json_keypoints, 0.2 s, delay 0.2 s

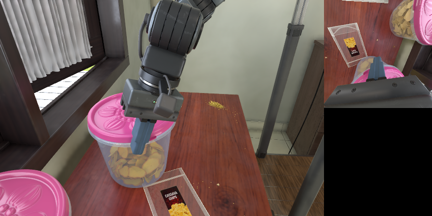R 692 601 927, 31 14 -94, 86 39 34, 0. Camera 604 921 1206, 10 -85 -51, -99 -10 -3
{"arm": {"points": [654.7, 584.5, 1040.0, 683.6, 597.5, 923.8, 700.7, 605.2, 930.6]}}

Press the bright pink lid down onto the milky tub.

{"arm": {"points": [644.2, 576.4, 1040.1, 670.9, 592.3, 923.7, 688.0, 602.4, 930.9]}}
